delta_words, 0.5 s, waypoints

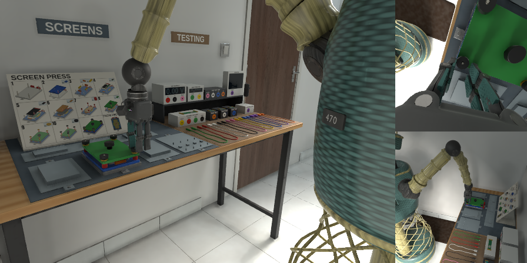R -184 286 787, 0 100 0, -70 0 71, 30. Base. Camera 349, 1 29 96, 100 -3 0

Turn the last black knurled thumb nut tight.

R left 13 down 1 near 17 tipaway 0 close 1 B500500500
